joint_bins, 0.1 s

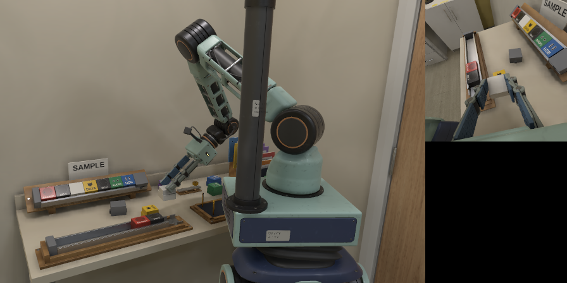R joints -57 53 -47 121 89 84 17, 337 312 939, -28 68 -67, 92 40 1, 41. Torso joints 417. Base. Camera -761 277 1349, 97 -9 -23, -8 -100 4

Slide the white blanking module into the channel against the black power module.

132 130 126 137 124 130 113 58 128 128 128 128
